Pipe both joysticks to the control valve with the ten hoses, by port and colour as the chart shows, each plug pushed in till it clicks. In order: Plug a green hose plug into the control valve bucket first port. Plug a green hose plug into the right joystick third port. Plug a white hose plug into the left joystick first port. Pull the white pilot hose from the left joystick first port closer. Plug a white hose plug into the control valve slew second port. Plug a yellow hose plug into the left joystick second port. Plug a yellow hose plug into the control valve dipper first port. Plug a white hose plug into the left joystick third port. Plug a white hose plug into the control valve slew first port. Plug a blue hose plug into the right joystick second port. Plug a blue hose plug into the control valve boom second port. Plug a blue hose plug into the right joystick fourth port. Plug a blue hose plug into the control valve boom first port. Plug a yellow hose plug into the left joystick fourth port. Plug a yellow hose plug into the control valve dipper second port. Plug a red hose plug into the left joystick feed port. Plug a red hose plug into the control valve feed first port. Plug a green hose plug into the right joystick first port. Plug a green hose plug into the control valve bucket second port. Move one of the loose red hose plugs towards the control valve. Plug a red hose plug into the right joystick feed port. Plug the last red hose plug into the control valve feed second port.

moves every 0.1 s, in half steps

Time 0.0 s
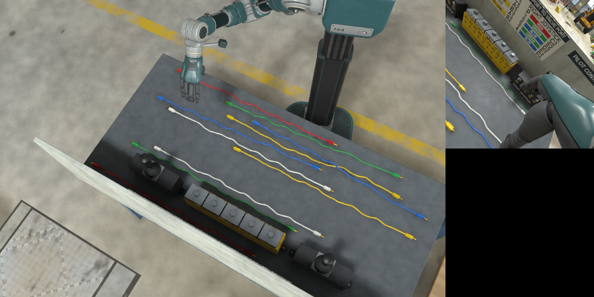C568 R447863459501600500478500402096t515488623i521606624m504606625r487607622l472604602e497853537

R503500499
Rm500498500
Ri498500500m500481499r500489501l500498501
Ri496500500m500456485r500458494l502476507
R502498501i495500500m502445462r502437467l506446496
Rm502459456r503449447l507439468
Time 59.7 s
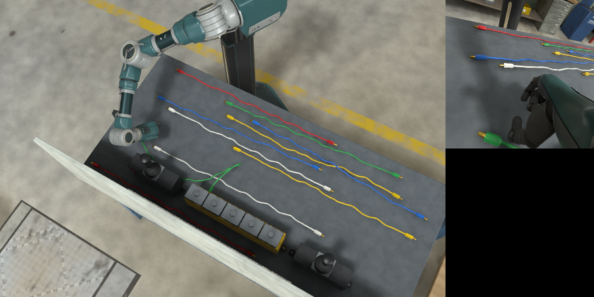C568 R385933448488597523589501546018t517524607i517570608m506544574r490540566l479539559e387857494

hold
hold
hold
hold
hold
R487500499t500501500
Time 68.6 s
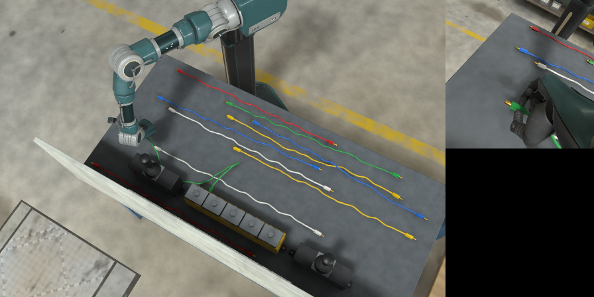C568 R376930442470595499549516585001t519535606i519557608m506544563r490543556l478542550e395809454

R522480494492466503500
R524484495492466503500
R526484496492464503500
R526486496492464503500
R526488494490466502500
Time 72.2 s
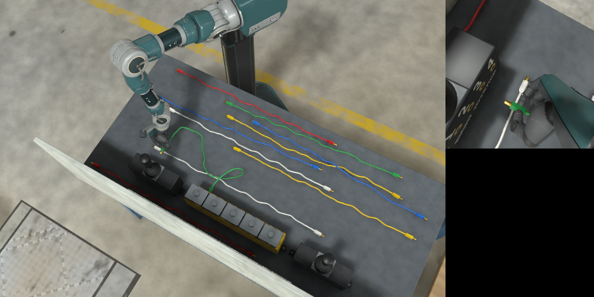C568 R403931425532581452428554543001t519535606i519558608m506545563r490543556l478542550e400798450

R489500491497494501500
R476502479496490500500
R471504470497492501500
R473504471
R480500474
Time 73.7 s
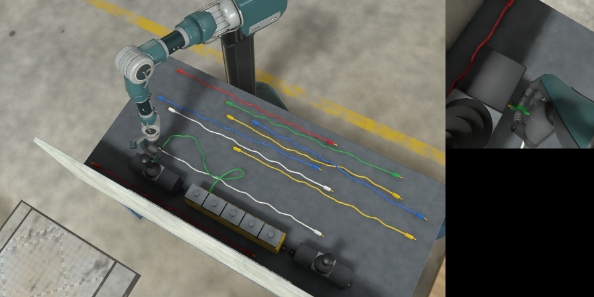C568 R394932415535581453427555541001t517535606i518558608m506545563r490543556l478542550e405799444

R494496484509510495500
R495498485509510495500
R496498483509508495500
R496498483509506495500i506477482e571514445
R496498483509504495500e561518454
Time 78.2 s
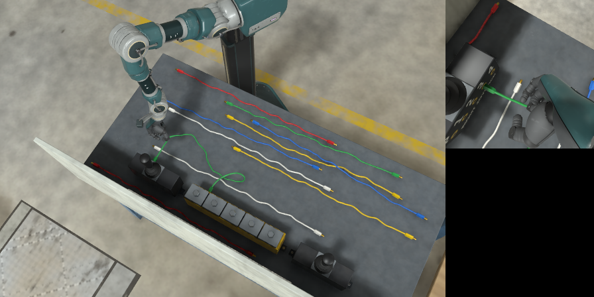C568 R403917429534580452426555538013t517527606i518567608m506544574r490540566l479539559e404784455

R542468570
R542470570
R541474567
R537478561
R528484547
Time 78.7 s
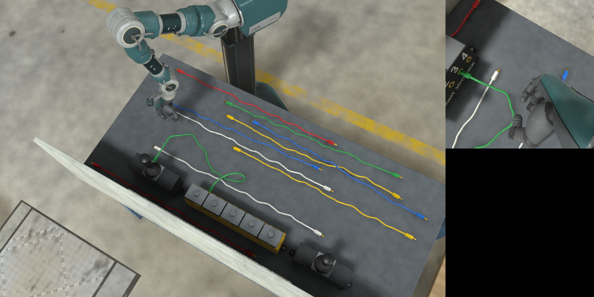C568 R414909448535580452426555538013t517527606i518567608m506544574r490540566l479539559e402777464

R519488532
R512494518
hold
hold
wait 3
R499500502
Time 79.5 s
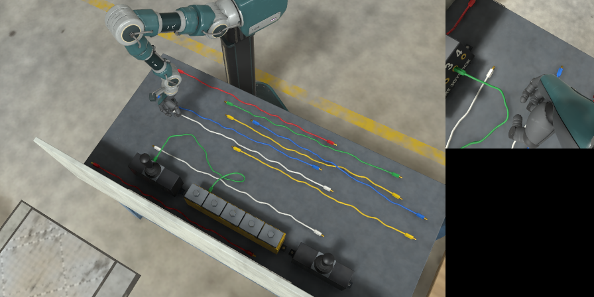C568 R416908451535581452426555538013t517527606i518567608m506544574r490540566l479539559e401777466

hold
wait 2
R502500501
R503502497498502499500
R508506490497504497500
R515512485493508495500
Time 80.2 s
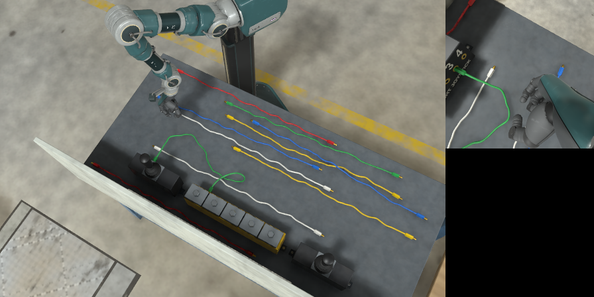C568 R416908450535580451426556538013t517527606i518567608m506544574r490540566l479539559e401778466

R521516476492512492500
R528520469489514489500e483536489
R536522461487518486500e485544483
R545526456485522483500e480554485
R551528450484526480500e477562488
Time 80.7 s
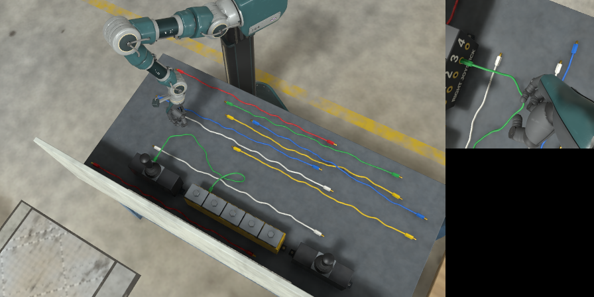C568 R424914440535570438440568543013t517527606i518567608m506544574r490540566l479539559e396788463

R560526445481530477500e478570486
R567526439481534473500e480578485
R576524434481540468500e482586486
R583520431481544464500e487590484
R590514430480546459500e494596482
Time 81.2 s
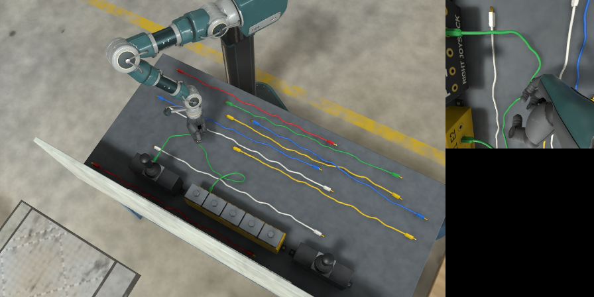C568 R442920422526550417476586545013t517527606i518567608m506544574r490540566l479539559e391810459

R595508429480550455500
R599502431482554449500
R600496432486558446500
R602488434488562441500e525610487
R600482438490564437500
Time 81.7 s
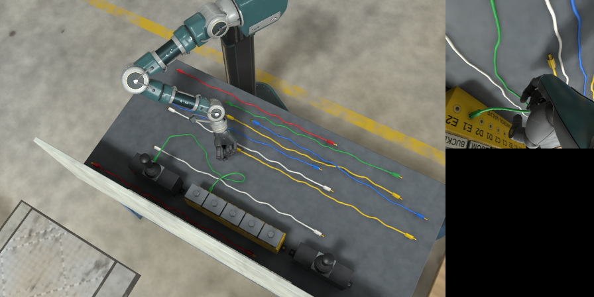C568 R467919403497532405538588529013t517527606i518567608m506544574r490540566l479539559e394838455

R598480444493566434500
R596474447497566429500
R591472454502566427500
R585470458505566426500
R583468463507566427500
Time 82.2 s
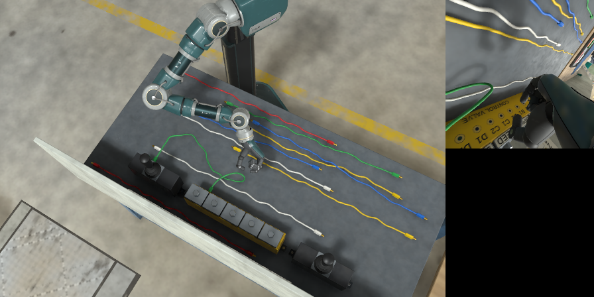C568 R491914390464546419588545487013t517527606i518567608m506544574r490540566l479539559e410866453

R577470472511566427500
R573472476515566428500
R569474481517564429500
R566476487518560432500
R562478492521558435500e585548510
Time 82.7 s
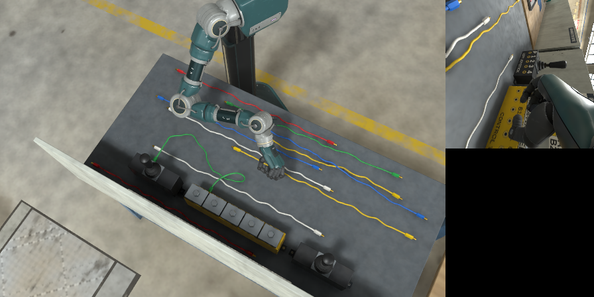C568 R510908384467582452577494437013t517527606i518567608m506544574r490540566l479539559e433887455

R558480496521554439500e583538509
R553484498521552444500e580532510
R549486501522548448500
R546488504524544454500
R543490507523540460500
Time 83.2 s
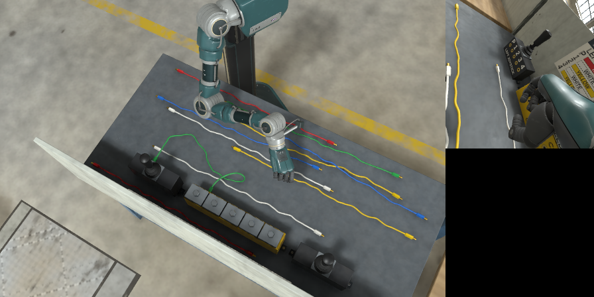C568 R525905385498598483533484407013t517527606i518567608m506544574r490540566l479539559e454895458

R538492507521534465500
R534494508518530468500
R529494508515526474500
R523496507515520480500
R518498508511516485500
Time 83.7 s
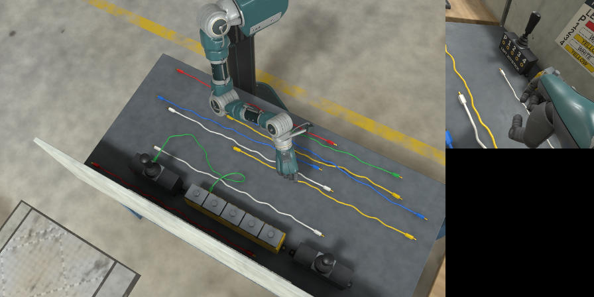C568 R534903387522598498504497400013t517527606i518567608m506544574r490540566l479539559e468897461

R513498505507510490500
R507498505504506495500
hold
R501498503
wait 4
R500498504
hold
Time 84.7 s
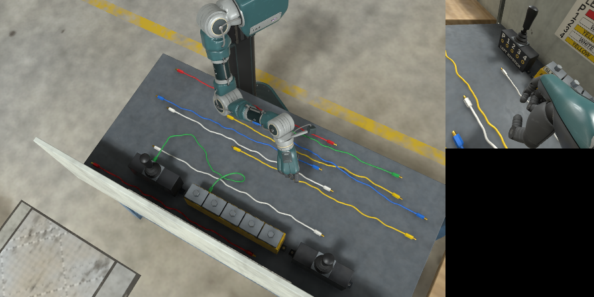C568 R536903388526597500499501400013t517527606i518567608m506544574r490540566l479539559e471898462

hold
R484500506498504499500e476500494
R467504510498510499500e464504502
R447510517500516500500e462510519
R434514522500520500500
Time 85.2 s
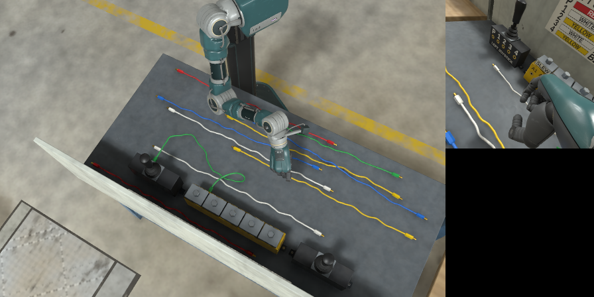C568 R528905390526596498490500400013t517527606i518567608m506544574r490540566l479539559e465899464

R427516524500522500500
R423516524499520502500
R418518524499520502500
R418518524500520500500
R420518525500522500500
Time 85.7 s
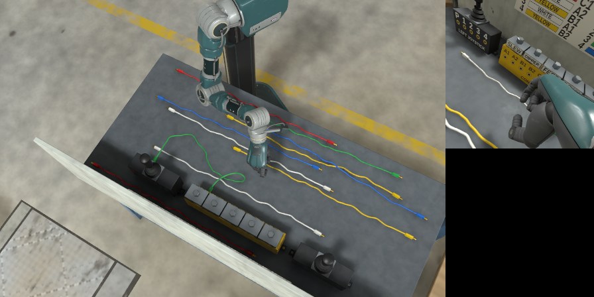C568 R509909394525596493473500404013t517527606i518567608m506544574r490540566l479539559e453903476

R420516525499522502500
R421516523499520502500
R421516523500520500500e453498545
R420518525500520500500
R421516523500520500500
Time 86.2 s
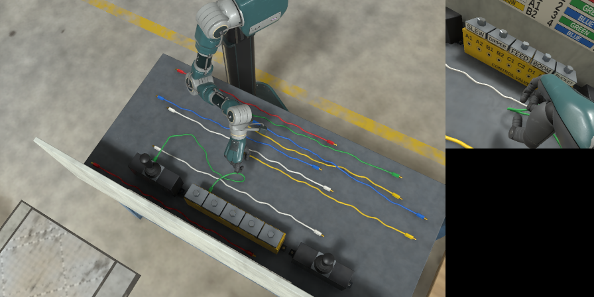C568 R484914400523596488454500411013t517527606i518567608m506544574r490540566l479539559e441903488

R431514521499518502500
R445512518499514502500
R469508511500508500500
hold
hold
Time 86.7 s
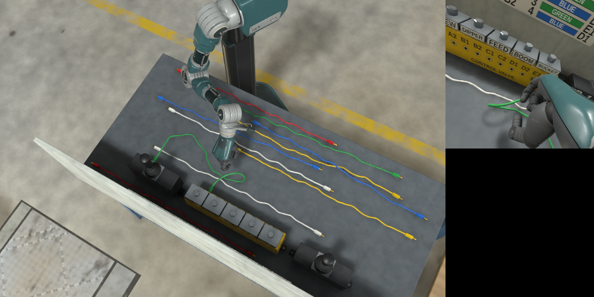C568 R474917403522596485446500416013t517527606i518567608m506544574r490540566l479539559e436903496

hold
R501498503
B504501501
B510504503
B518507506
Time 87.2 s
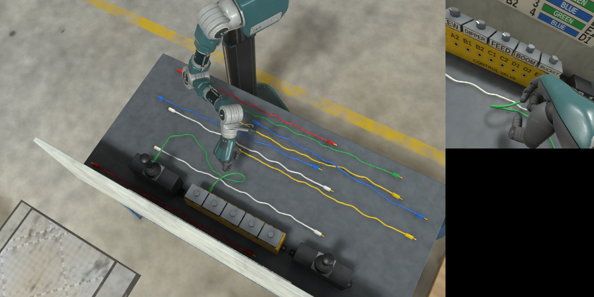C568 R477916401522596485447500415013t517527606i518567608m506544574r490540566l479539559e438903495

B525511509
B532513511
B537516513
B543518515
B548520517
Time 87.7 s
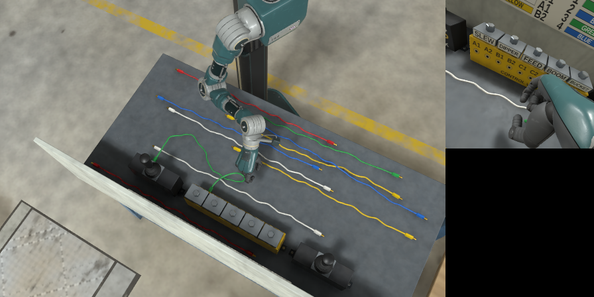C568 R500916388523596487451500413013t517527606i518567608m506544574r490540566l479539559e455903481

B553522518
B556524519
B558525520
B560526522
B561526522
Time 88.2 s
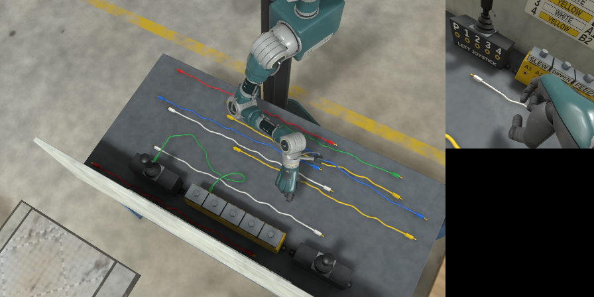C568 R538916369524596488457500410013t517527606i518567608m506544574r490540566l479539559e485903459

B562526522
B561526521
B560526521
B557525520
B554523519
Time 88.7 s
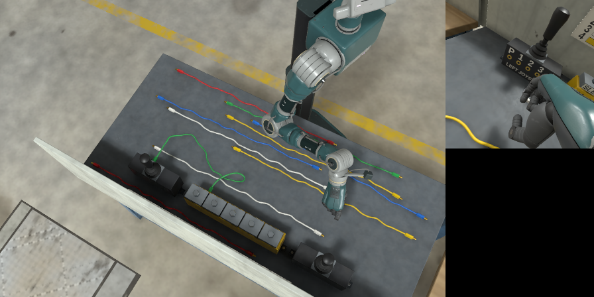C568 R579917353524596490464500407013t517527606i518567608m506544574r490540566l479539559e519903438

B550521517
B546519515
B540517514
B534514512
B528511510
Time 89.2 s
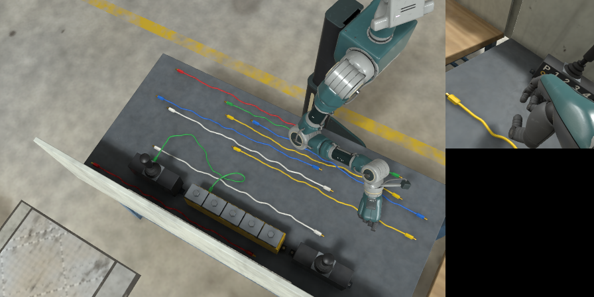C568 R607916343525596492469500405013t517527606i518567608m506544574r490540566l479539559e544903425

B521508507
B514506505
B507503502
hold
hold
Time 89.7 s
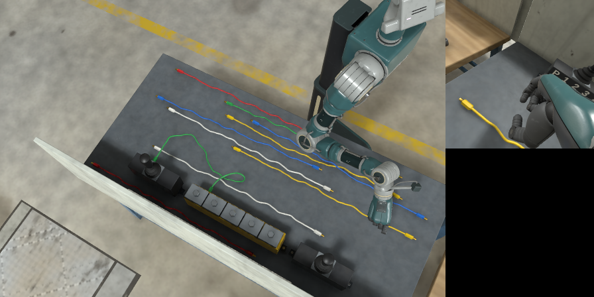C568 R614916341525596492471500404013t517527606i518567608m506544574r490540566l479539559e552903422

hold
hold
R487500501500502500500
R468500504500504500500
R444502505500506500500
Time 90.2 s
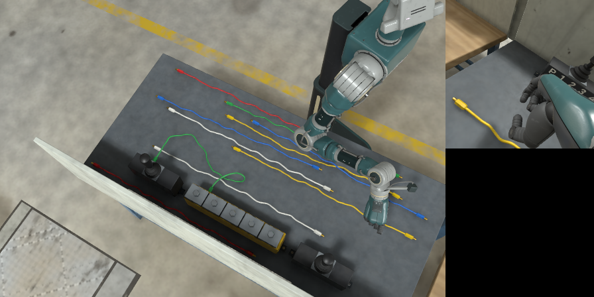C568 R609917341525596492469500405013t517527606i518567608m506544574r490540566l479539559e550902423

R429504503500508500500
R417504502500508500500
R406504502499508502500
R401504504499508502500e439472542
R401506504500508500500e444468541
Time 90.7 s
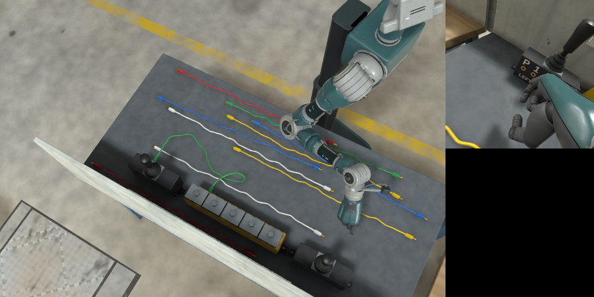C568 R585918341524597490462500408013t517527606i518567608m506544574r490540566l479539559e537897432

R402506502500508500500e450468542
R402506500500508500500e457470540
R404506501499510502500e460470538
R404508501499510502500
R412524502500508500500
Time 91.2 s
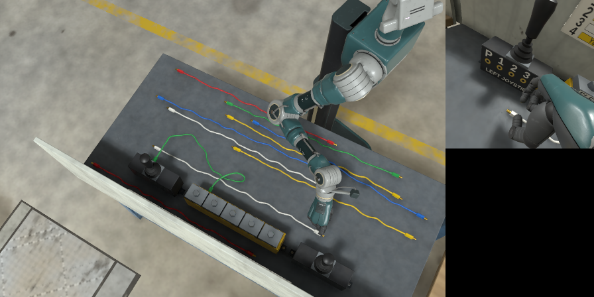C568 R558921341523597488454500411013t517527606i518567608m506544574r490540566l479539559e525889443

R423544502500508500500
R450558501499508502500
R474562500499508502500
R491552501500508500500
R499536502500506500500
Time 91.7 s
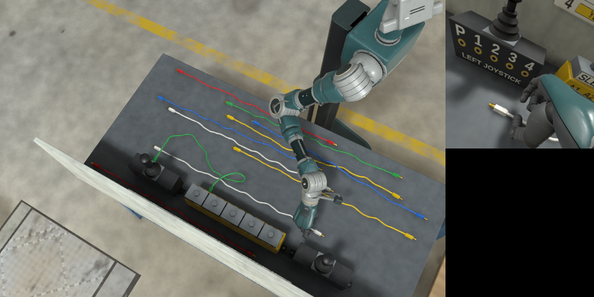C568 R548935341522597487448500414013t517527606i518567608m506544574r490540566l479539559e527889449

R502518501
R502506501499502502500
hold
hold
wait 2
R503498499
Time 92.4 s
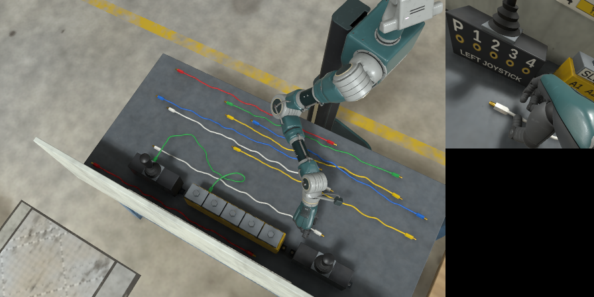C568 R548936341522597486447500415013t517527606i518567608m506544574r490540566l479539559e528890449

hold
R503500499
hold
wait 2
R512504497
R525508491500502500500
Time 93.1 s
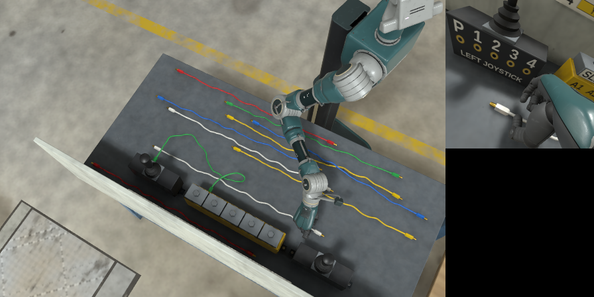C568 R549937340522597486447500415013t517527606i518567608m506544574r490540566l479539559e529891448

R528518490500504500500
R523524492500504500500
R514526497500504500500e512510492
R507524499e506506496
R503514499
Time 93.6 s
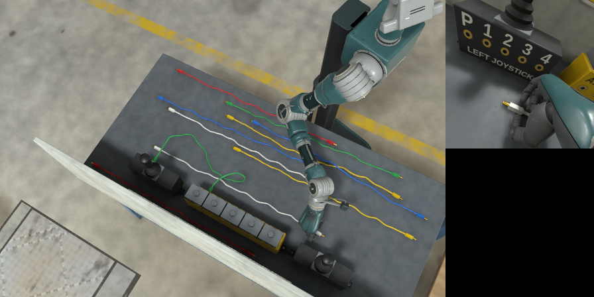C568 R554942338521597486445500417013t517527606i518567608m506544574r490540566l479539559e534894446

hold
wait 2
R501502503
R501504503499502497500
R501506503
R501504503
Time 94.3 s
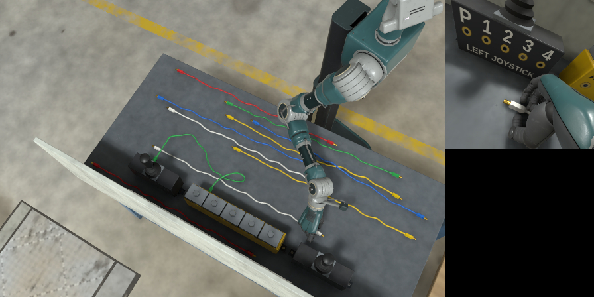C568 R554944339522596485444500417013t517527606i518567608m506544574r490540566l479539559e535895447

R502504501
R502506501
R502506501
R502500501
hold
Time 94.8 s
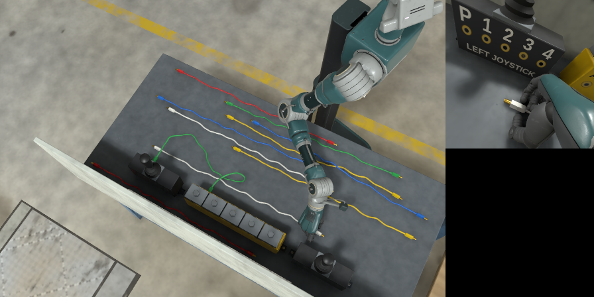C568 R554945339523596485444500417012t517528606i518567608m506544574r490540566l479539559e535895447

Rt500499501
hold
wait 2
R501498503501500503500t500503501i500497500
Rt500505500i500495500
R502498501502500501500i500495500
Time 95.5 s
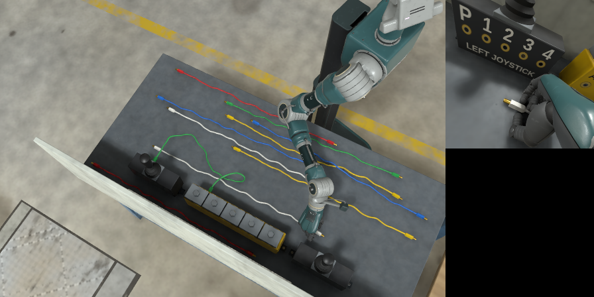C568 R554944339522597486444500417008t517531607i518563608m506544574r490540566l479539559e535895447

R502498501505500498500i501495500
Ri501495500
Rt500501500i501495500
R502500501i500499499
Rt501507496i501492495m500500499r500500499l500500499
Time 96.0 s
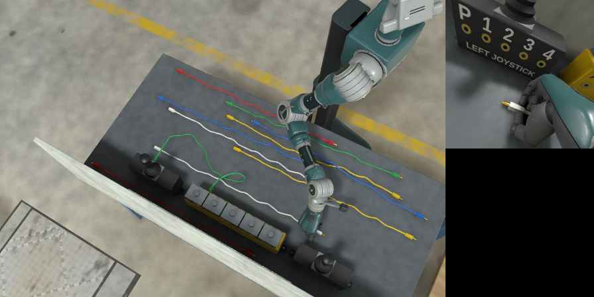C568 R554944339522597488444503417004t517533606i518559608m506544574r490540566l479539559e534895446

Rt502516490i503484489m500500497r500500497l500500497
Rt503522486i505479485
Ri504481487m500500497r500500497
Rt503523486i505479486m500500497r500500497l501501498
Rm500500497l501501498
